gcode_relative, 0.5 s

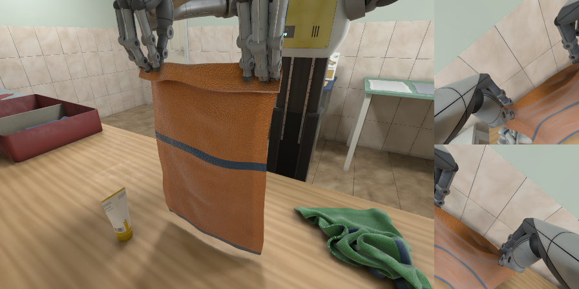R 745 -115 427, 6 0 -100, 100 -1 6, 2, tips 16 36 135, 26 53 135, 8 56 137, -12 52 132. L 747 80 427, 6 0 -100, -100 1 -6, 0, tips 17 -40 134, 26 -53 136, 3 -53 135, -11 -51 131. Base. Camera 1045 192 473, -77 -45 -45, -50 86 -1

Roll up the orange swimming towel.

T1 G91 G1 X28.5 Y-0.8 Z13.8 A-0.2 B-0.8 C0.0 S0.0
T2 G91 G1 X28.4 Y-1.1 Z14.2 A0.1 B-1.2 C0.0 S0.0
